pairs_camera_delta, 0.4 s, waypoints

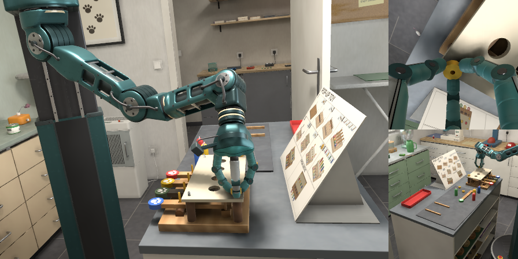R 99 138 754, 10 95 29, 9 -30 95, 20, tips 0 -19 152, 15 9 151, -16 9 151. Base. Camera 466, -10 -96 -28

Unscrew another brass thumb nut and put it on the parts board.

position x=-2 y=+0 z=+0 rotation rx=-5.3 ry=-50.0 rz=-14.7 grip=-15 thumb thumb_x=+0 thumb_y=+6 thumb_z=-2 index index_x=-7 index_y=-4 index_z=-3 middle middle_x=+7 middle_y=-4 middle_z=-3 | base forward=+0 left=+0 turn_left=+0.0
